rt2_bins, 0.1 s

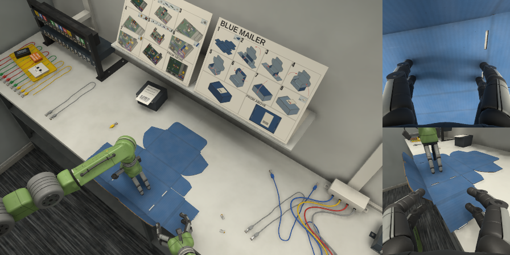R 501 -265 905, 50 76 -41, 83 -56 -2, 82, tips 18 -49 147, 18 49 146, -18 49 147, -18 -49 147. L 597 -5 865, 1 -1 -100, 28 96 0, 126, tips 17 74 146, 18 -74 147, -18 -74 147, -18 73 147. Base. Camera 154 -579 2168, 50 32 -81, 53 -85 0

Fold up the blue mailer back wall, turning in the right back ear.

0 128 132 133 137 133 121 89 128 128 128 128 128 128 128 128 128 128 128 128 116 129 128 128 128 128 17 128 128 128 128 128 128 128 128 128 128 128 128 128 128 128
